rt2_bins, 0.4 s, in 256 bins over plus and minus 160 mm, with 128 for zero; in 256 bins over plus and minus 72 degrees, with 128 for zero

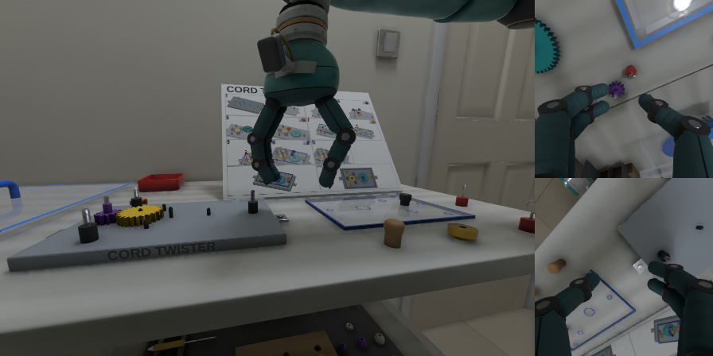R 413 -103 74, 1 0 -100, 61 79 0, 57, tips 0 -38 145, 12 36 147, -12 36 147. L 336 570 65, -1 -1 -100, -48 -88 1, 35, tips 0 26 146, 12 -26 147, -12 -25 147. Base. Head -11 9. Camera 177 -18 107, 97 -19 -16, -19 -98 0

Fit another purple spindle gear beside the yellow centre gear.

0 128 128 128 128 128 128 139 128 128 128 128 128 128 128 128 128 126 136 122 128 128 118 185 128 128 128 128 128 128 128 128 128 128 128 128 128 128
